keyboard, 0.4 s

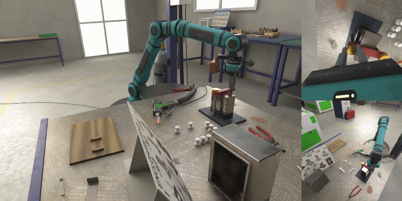R 421 388 1034, 0 100 0, -59 0 -81, 29. Camera 562, -2 40 91, 100 5 0

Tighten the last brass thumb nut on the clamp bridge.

> a1 f1 q44 z15
